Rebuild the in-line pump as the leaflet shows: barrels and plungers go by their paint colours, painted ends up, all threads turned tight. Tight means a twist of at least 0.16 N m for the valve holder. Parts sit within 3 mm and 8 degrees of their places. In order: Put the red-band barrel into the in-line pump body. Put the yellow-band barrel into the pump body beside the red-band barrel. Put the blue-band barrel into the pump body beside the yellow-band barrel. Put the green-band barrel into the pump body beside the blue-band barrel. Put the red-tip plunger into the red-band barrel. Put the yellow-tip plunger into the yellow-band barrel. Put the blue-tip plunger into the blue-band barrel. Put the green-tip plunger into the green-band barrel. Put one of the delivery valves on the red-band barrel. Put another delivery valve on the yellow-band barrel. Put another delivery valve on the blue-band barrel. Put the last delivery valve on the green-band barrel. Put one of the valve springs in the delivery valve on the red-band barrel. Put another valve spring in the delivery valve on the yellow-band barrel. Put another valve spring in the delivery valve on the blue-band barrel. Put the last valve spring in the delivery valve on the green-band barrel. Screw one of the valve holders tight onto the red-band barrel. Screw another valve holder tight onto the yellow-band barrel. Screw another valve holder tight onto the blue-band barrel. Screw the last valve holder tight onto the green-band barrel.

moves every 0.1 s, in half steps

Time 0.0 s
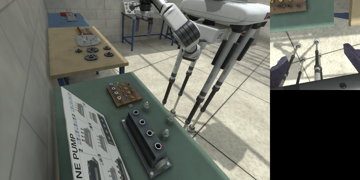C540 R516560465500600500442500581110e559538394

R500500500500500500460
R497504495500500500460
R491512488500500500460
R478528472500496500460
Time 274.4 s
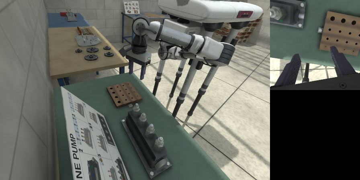C540 R508589383500600499422500562060e596552380

hold
hold
hold
hold
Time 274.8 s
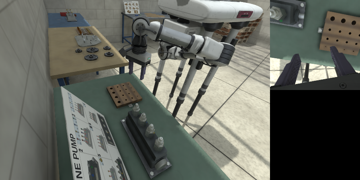C540 R508589383500600500422500562060e596552380

hold
hold
hold
hold
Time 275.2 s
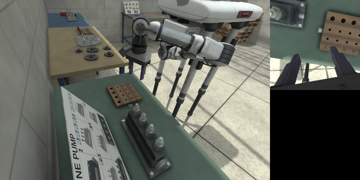C540 R508589383500600500422500562060e596552380

done
